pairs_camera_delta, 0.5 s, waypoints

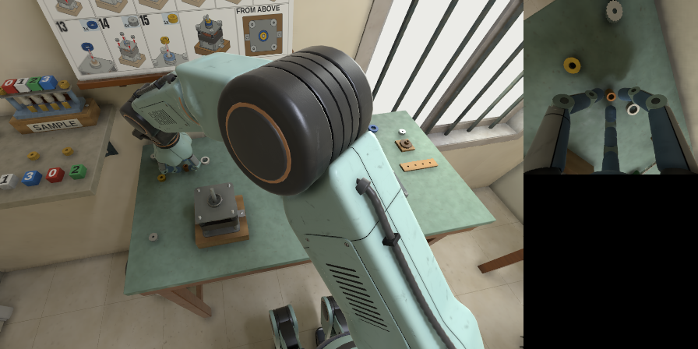R -221 -28 686, -4 36 93, 76 -59 27, 25, tips 0 -20 147, 18 10 147, -17 10 147. Base. Camera 571, 0 -59 -81

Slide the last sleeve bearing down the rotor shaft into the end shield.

position x=-1 y=+3 z=+8 rotation rx=+0.1 ry=-0.1 rz=+0.0 grip=-1 thumb thumb_x=+0 thumb_y=-1 thumb_z=+0 index index_x=+0 index_y=+0 index_z=+0 middle middle_x=+0 middle_y=+0 middle_z=+0
